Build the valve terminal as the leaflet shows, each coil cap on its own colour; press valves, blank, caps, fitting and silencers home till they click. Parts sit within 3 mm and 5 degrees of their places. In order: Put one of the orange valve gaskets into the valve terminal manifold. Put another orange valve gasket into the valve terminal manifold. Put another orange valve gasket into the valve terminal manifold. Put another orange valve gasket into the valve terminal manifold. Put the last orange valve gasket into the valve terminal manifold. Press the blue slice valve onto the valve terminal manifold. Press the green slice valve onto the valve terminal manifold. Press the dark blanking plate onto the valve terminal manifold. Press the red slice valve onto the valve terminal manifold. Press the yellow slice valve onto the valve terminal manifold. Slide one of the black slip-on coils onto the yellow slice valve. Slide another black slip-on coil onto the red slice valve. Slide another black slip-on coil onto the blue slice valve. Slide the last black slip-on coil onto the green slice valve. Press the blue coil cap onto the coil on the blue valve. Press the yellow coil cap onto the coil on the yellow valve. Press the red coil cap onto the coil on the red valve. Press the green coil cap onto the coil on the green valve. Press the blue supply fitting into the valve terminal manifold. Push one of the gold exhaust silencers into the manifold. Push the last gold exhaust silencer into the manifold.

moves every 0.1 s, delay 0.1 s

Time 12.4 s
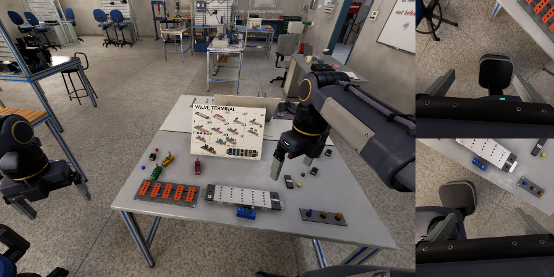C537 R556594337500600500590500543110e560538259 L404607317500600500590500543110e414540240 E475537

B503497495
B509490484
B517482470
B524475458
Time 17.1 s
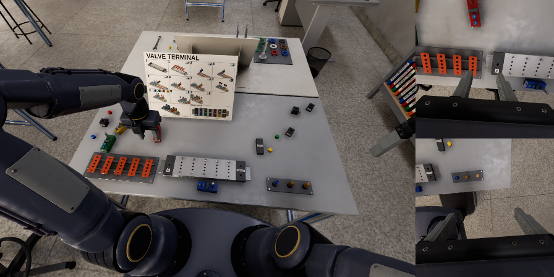C557 R604587297500600500600500491110e567532228 L443645339500600500600500490040e426535285 E506557

L477556478
L482551482
L489539489
L495525495
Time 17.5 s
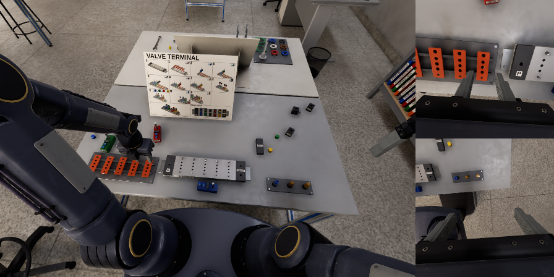C557 R604587297500600500600500491110e567532228 L434669331500600499600500491040e425541298 E506557

L498512498
hold
hold
hold
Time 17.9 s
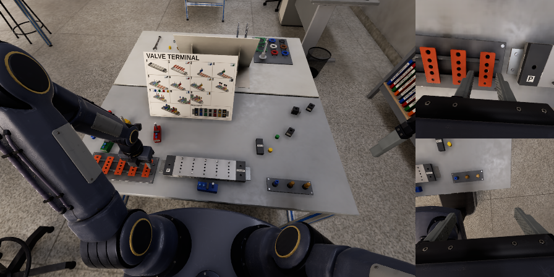C557 R604587297500600500600500491110e567532228 L433674330500600500600500491040e425543301 E506557

hold
hold
L502508499
L503515499
L502514500
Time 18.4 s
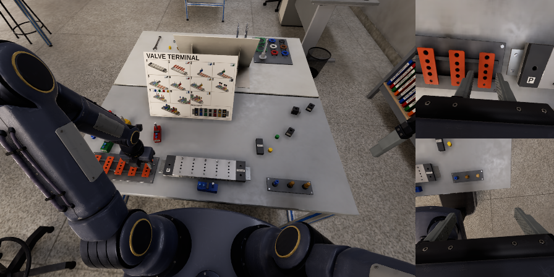C557 R604587297500600500600500491110e567532228 L434676330500600500600500490040e426543303 E506557

L500510500500499500460
hold
L500501498
hold
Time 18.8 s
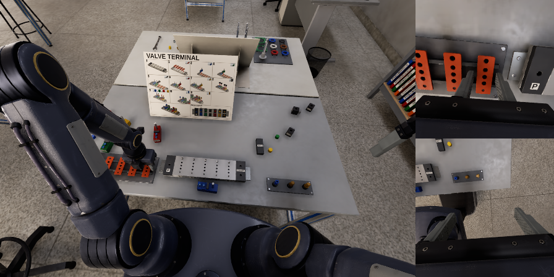C557 R604587297500600500600500491110e567532228 L434680330500600500600500491029e427546308 E506557

hold
hold
L500498499
L501493499
L505487500
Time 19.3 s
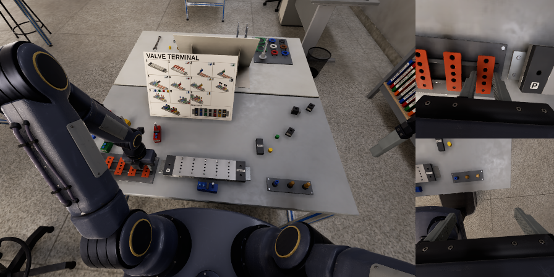C557 R604587297500600500600500491110e567532228 L434679330500600500600500491029e427546308 E506557

L519482501
L536480501
L550481502500501500500
L557485502
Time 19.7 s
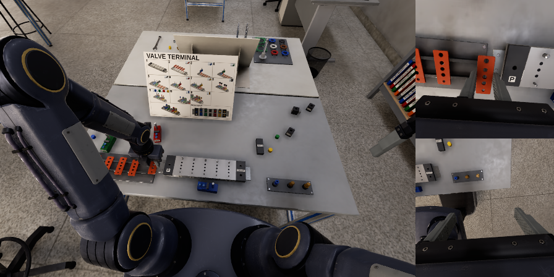C557 R604587297500600500600500491110e567532228 L448671331500600500600500491029e434541303 E506557

L557491502
L550497501
L532505500
L515511500
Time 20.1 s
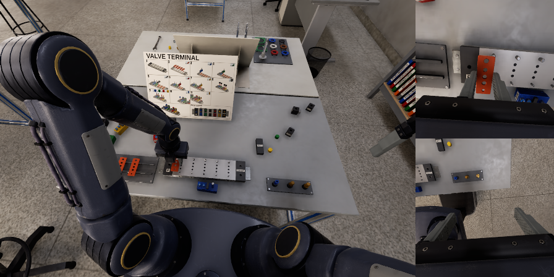C557 R604587297500600500600500491110e567532228 L468669332499600500600501490029e445540304 E506557

L504509500
hold
hold
hold
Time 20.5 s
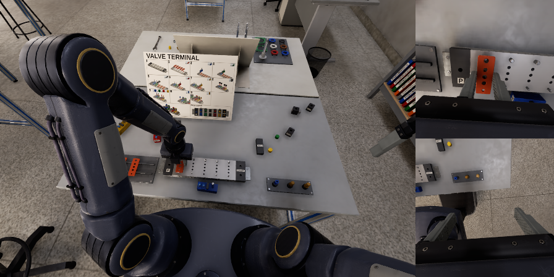C557 R604587297500600500600500491110e567532228 L470672332500600500600500491029e449542307 E506557

hold
hold
L499499499
hold
L499499498
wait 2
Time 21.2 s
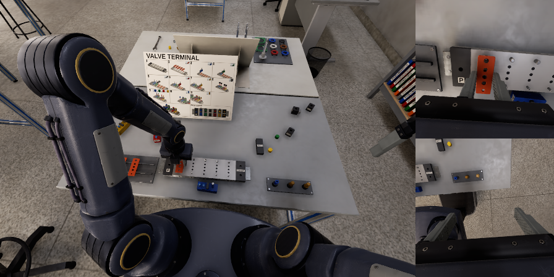C557 R604587297500600500600500491110e567532228 L470672332500600500600500490029e449542307 E506557

hold
L500503500
L500507501500499500500
L499508501
L499506500
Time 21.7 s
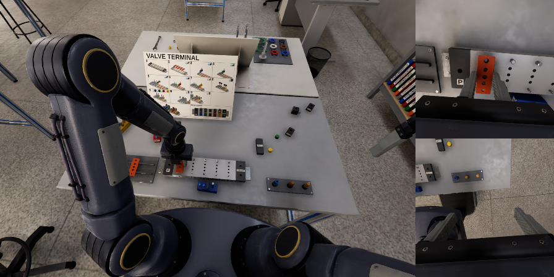C557 R604587297500600500600500491110e567532228 L470674332500600499600500491029e450543309 E506557

L499505499
L499507499
L500505500
hold
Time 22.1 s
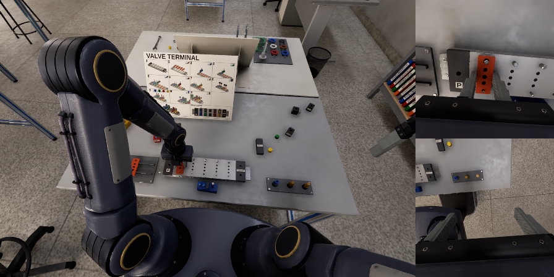C557 R604587297500600500600500491110e567532228 L470676332500600499600500491029e451545311 E506557

L500500500
hold
hold
L499500500501500500511
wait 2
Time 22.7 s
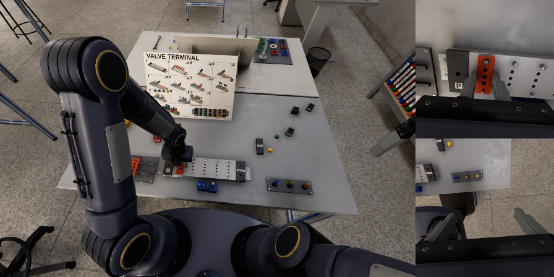C557 R604587297500600500600500491110e567532228 L470677332500600500600500491029e452545311 E506557

hold
L500500499
hold
L499495499
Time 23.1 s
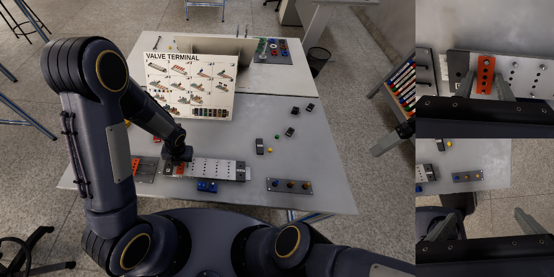C557 R604587297500600500600500491110e567532228 L470677333500600500600500491040e452545311 E506557

L497488499
L485483498
L466481499
L450484499
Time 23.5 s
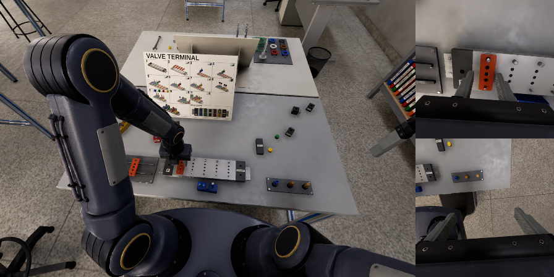C557 R604587297500600500600500491110e567532228 L467672332500600500600500491040e448542307 E506557

L442490499
L437494499
L436495499
L441500499500501500500
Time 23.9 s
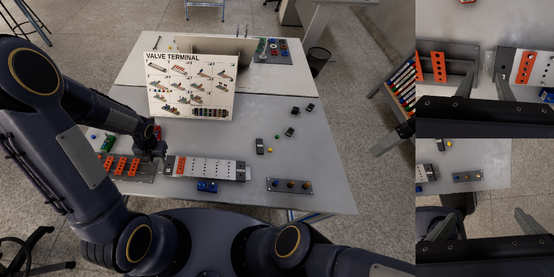C557 R604587297500600500600500491110e567532228 L440667332500600500600500491040e427539296 E506557

L446507499
L461513499
L481516499
L495513500
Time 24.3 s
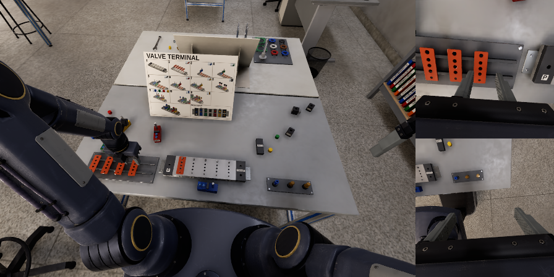C557 R604587297500600500600500491110e567532228 L421670332501600500600499491040e420542296 E506557

hold
hold
L500499499
hold
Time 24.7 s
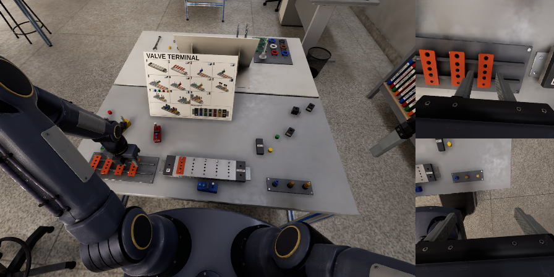C557 R604587297500600500600500491110e567532228 L420674332500600500600500490040e419544299 E506557

L500504498
L500512497500499500500
L500515497
L500512498
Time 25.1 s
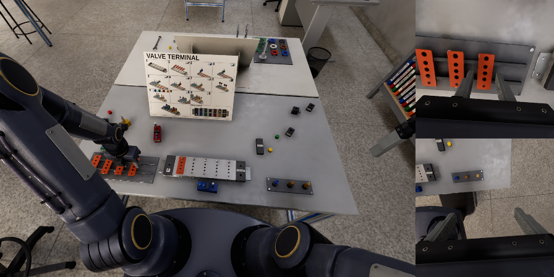C557 R604587297500600500600500491110e567532228 L420677332500600500600500491040e419545301 E506557

L500507499500500500460
hold
hold
hold
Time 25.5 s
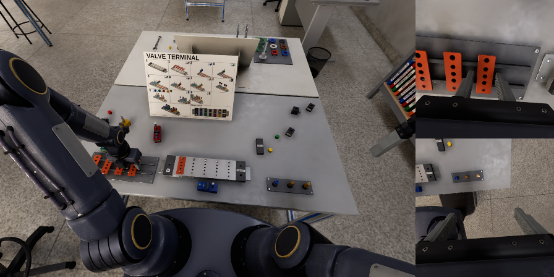C557 R604587297500600500600500491110e567532228 L420680331500600500600500491029e419548304 E506557

hold
hold
L501496499
L502490499
L511483499
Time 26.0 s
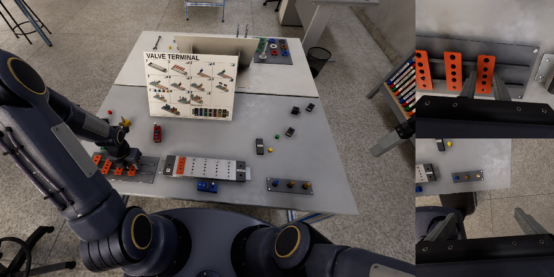C557 R604587297500600500600500491110e567532228 L420678331500600500600500491029e419546303 E506557

L527480499
L544481499
L555485498
L561489498500501500500
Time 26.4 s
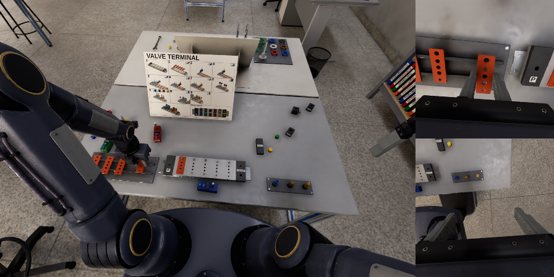C557 R604587297500600500600500491110e567532228 L437670331500600500600500491029e429541300 E506557

L563492497
L563493497
L564493497e532499505
L559496498
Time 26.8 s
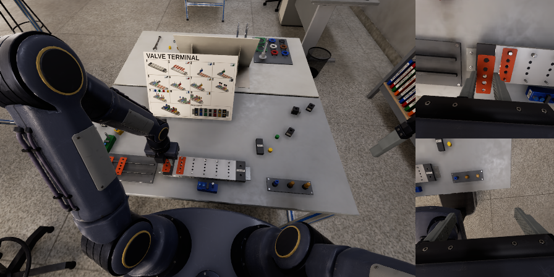C557 R604587297500600500600500491110e567532228 L461667331499600500600501491029e441539301 E506557

L554502499
L541509499
L521514499
L506512499
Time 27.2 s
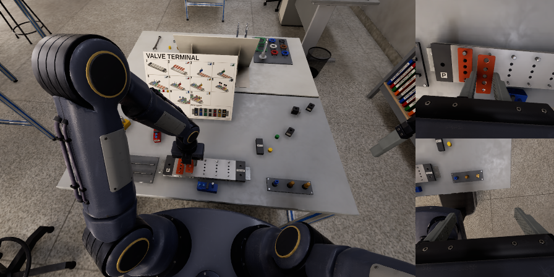C557 R603587297500600500600500491110e567532228 L482669330499600500600501490029e455541305 E506557

hold
hold
hold
hold
L499503500
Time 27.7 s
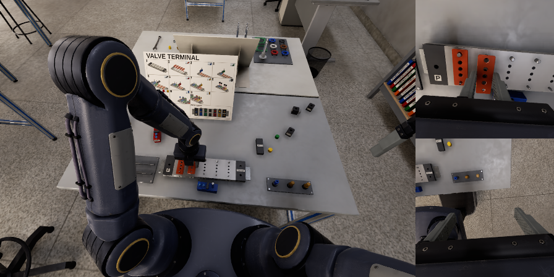C557 R604587297500600500600500491110e567532228 L482672330500600500600500491029e458542307 E506557

L499506500
L499506500
L500506500
L500506499
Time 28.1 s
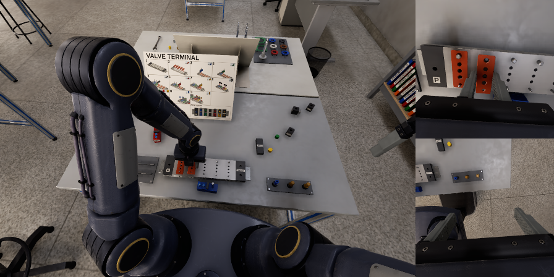C557 R604587297500600500600500491110e567532228 L482674331500600500600500491029e459544309 E506557

L499505499
L499503499
L499502499
hold
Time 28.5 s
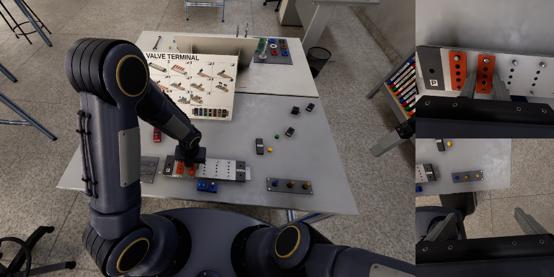C557 R604587297500600500600500491110e567532228 L482676331500600500600500491029e460545311 E506557

hold
hold
L499500499500500500511
hold
hold
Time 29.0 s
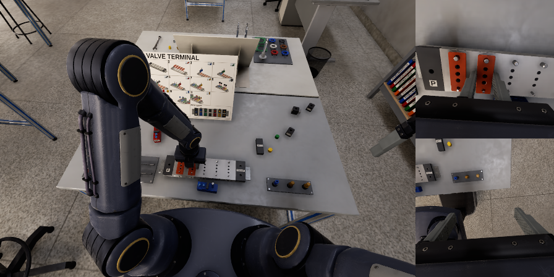C557 R604587297500600500600500491110e567532228 L482677331500600500600500491039e461545311 E506557

hold
L499495499
L497488499
L485483500
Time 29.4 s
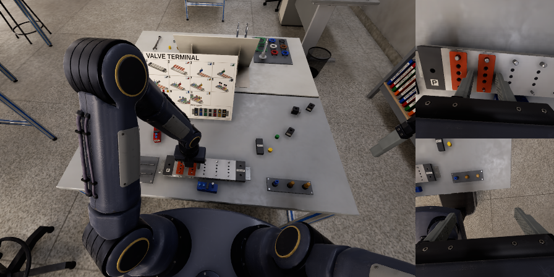C557 R604587297500600500600500491110e567532228 L482674331500600500600500491040e459544309 E506557

L466482500
L451486501
L442491502
L439495502
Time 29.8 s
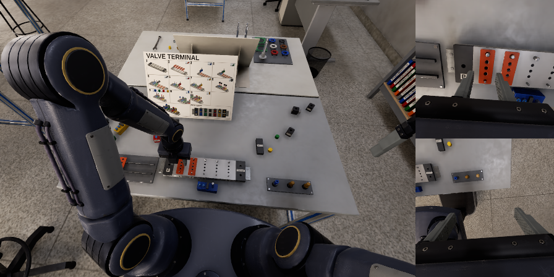C557 R604587297500600500600500491110e567532228 L463668332500600500600500491040e442540303 E506557

L437496501
L436497502
L437497502
L438497502
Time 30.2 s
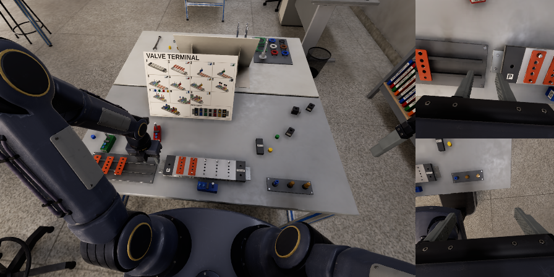C557 R604587297500600500600500491110e567532228 L436667332501600500600499491040e426540296 E506557

L438497502
L441502501
L447509501
L461514501
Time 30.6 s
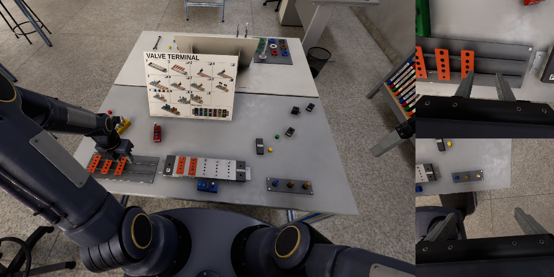C557 R604587297500600500600500491110e567532228 L413668333500600500600499491040e418541293 E506557

L482516500
L495512500
L499506500
hold
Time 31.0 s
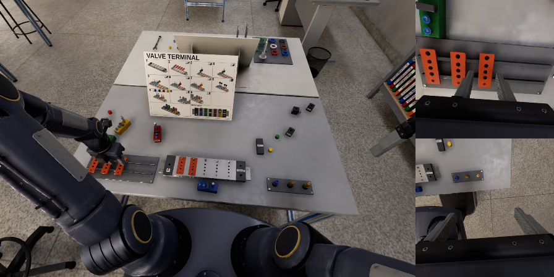C557 R604587297500600500600500491110e567532228 L405673333500600500600500491040e413546297 E506557

L501499499
hold
L501503498
L502511497
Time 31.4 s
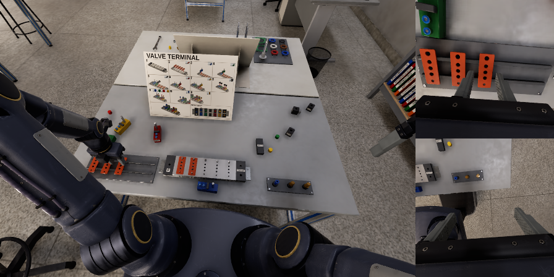C557 R604587297500600500600500491110e567532228 L405674334500600500600500491040e413546297 E506557

L502515497
L501512498
L500507498500500500460
hold
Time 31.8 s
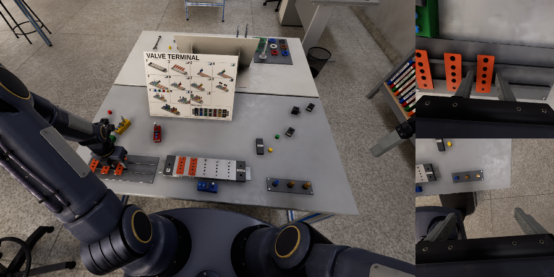C557 R604587297500600500600500491110e567532228 L406679333500600499600500491040e412549301 E506557

L500500499
hold
hold
hold
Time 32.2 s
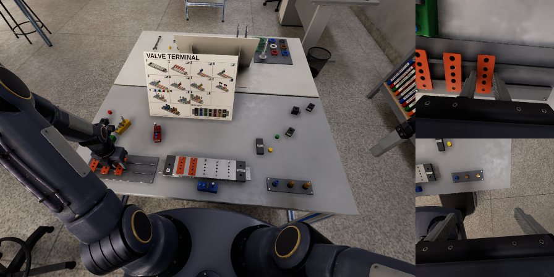C557 R604587297500600500600500491110e567532228 L406680333500600499600500491029e412549302 E506557

L501496500
L502490500
L511484498
L527481497
L543482498
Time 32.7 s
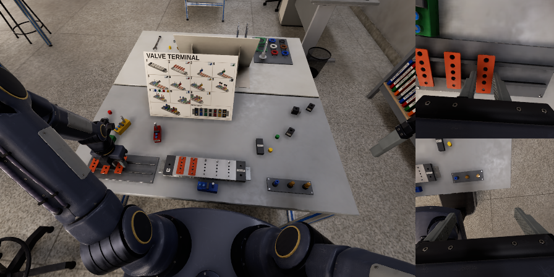C557 R604587297500600500600500491110e567532228 L408676332500600500600500491029e414547299 E506557

L555487497
L560492496
L562494496
L562494497
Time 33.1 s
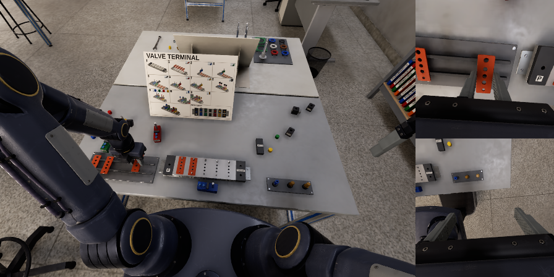C557 R604587297500600500600500491110e567532228 L430670332500600500600500491029e425541298 E506557

L562494497
L562495496
L563495496
L562494497
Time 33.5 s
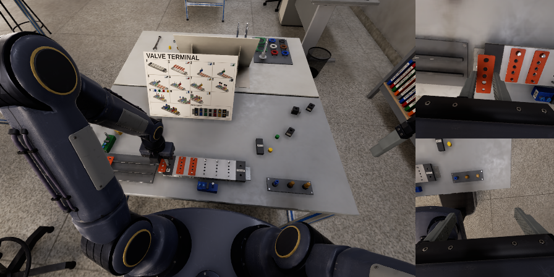C557 R604587297500600500600500491110e567532228 L461667330499600500600501491029e445538301 E506557

L562494497
L558499496
L553505496
L540511498
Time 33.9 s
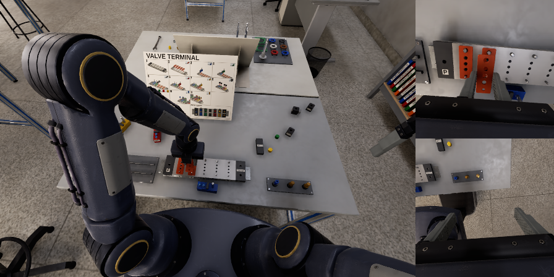C557 R604587297500600500600500491110e567532228 L487666329499600499600501491029e462540303 E506557

L520514499
L506512499
hold
hold
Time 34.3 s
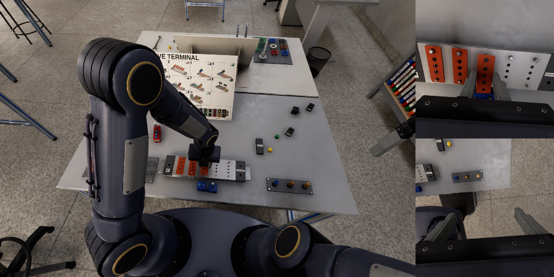C557 R604587297500600500600500491110e567532228 L495672329500600499600500491029e468543306 E506557

hold
hold
L498501501
L497502502
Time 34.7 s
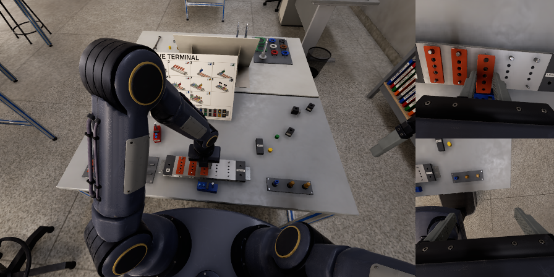C557 R604587297500600500600500491110e567532228 L495672329500600500600500491029e468543306 E506557

L498503502
L499504500
L499505499
L499506499
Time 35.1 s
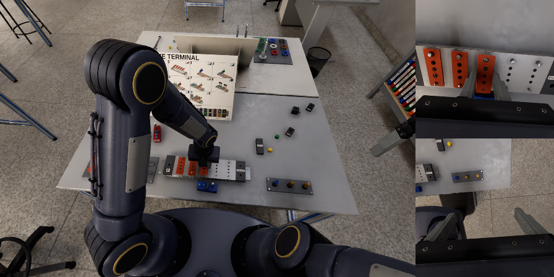C557 R604587297500600500600500491110e567532228 L495673330500600499600500491029e468544307 E506557

L499506499
L499506500
L499504499
L499502499
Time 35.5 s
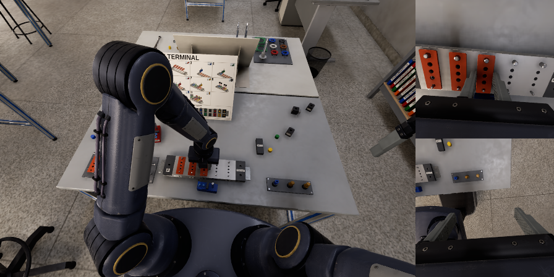C557 R604587297500600500600500491110e567532228 L495676330500600499600500491029e470546309 E506557

hold
hold
L499500500500500500511
hold
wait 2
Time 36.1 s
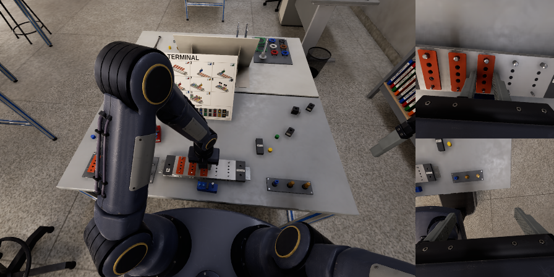C557 R604587297500600500600500491110e567532228 L495677330500600500600500491040e470546309 E506557

hold
hold
L498495499
L496488499
L485483499
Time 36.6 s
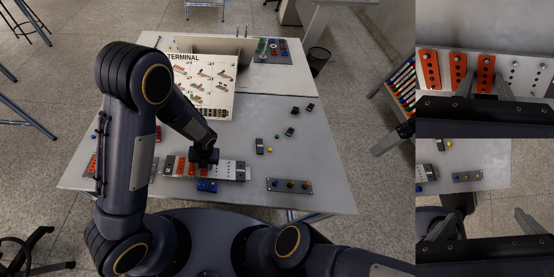C557 R604587297500600500600500491110e567532228 L494676330500600499600500491040e470546309 E506557

L467482500
L451486502
L442492502
L438496502
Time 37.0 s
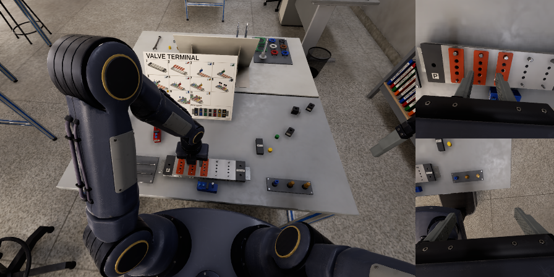C557 R604587297500600500600500491110e567532228 L479669331500600500600500491040e453540304 E506557

L436497502
L437497502
L437497502
L437498503
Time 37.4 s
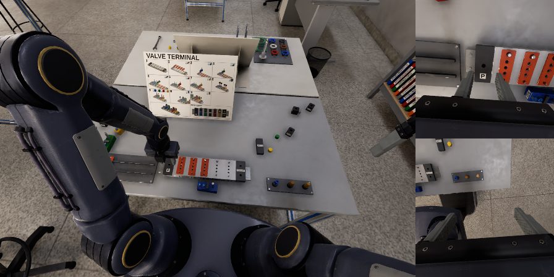C557 R604587297500600500600500491110e567532228 L451667332501600499600499491040e434539299 E506557

L438498503
L437497502
L439497502
L437497503
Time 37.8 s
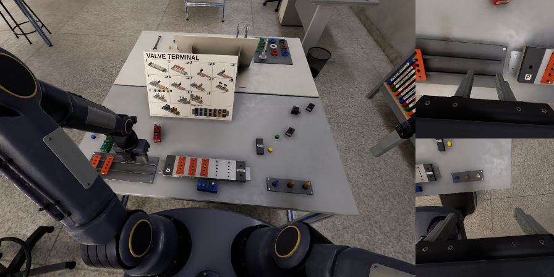C557 R604587297500600500600500491110e567532228 L424667333501600499600499491040e421540294 E506557

L437498503
L442503502
L448510502
L463514501
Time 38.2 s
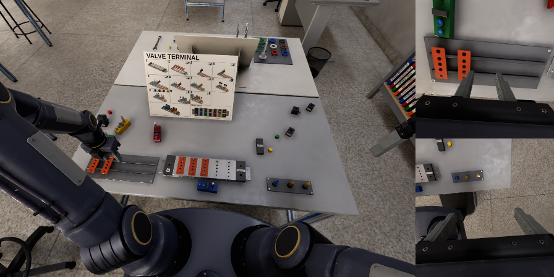C557 R604587297500600500600500491110e567532228 L398667334501600499600499491040e412545294 E506557

L481516501
L495512500
L500506499
L501501499
